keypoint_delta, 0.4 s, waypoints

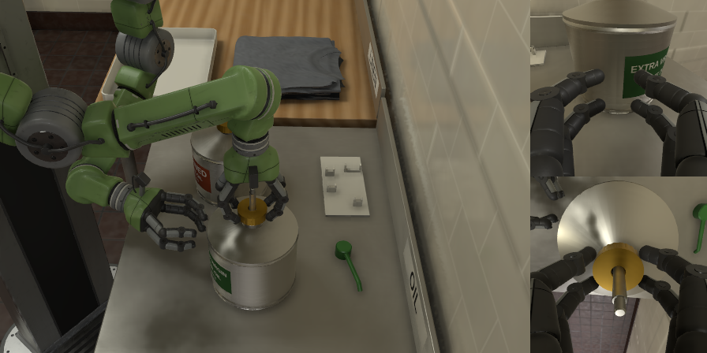R -21 742 706, 1 100 0, 99 -1 10, 43, tips 19 -30 146, 18 29 146, -18 30 146, -18 -31 146. L -138 853 754, 91 17 -38, -38 0 -92, 30, tips 19 23 147, 18 -23 147, -18 -23 146, -18 23 146. Base. Camera 938, 0 68 73, 100 0 0

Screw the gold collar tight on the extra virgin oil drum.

R502499500524499450471500552t500499500i500503500m500503500r500499500 L500500500502500504498500496t500500500i500500500m500500500r500500500 B500500500
